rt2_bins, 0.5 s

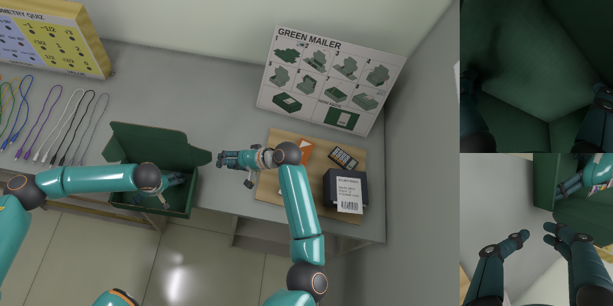R 599 -157 959, 5 67 -74, -12 74 66, 21, tips 0 -19 145, 12 19 147, -12 19 147. L 495 49 844, 12 10 -99, -70 71 -1, 126, tips 0 95 132, 12 -93 134, -12 -93 134. Base. Camera 229 -231 1855, 41 7 -91, 23 -97 3

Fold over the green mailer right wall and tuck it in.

0 126 153 130 130 126 127 211 128 128 128 128 128 128 128 128 128 128 128 128 128 128 128 0 128 127 129 128 128 128 128 128 128 128 128 128
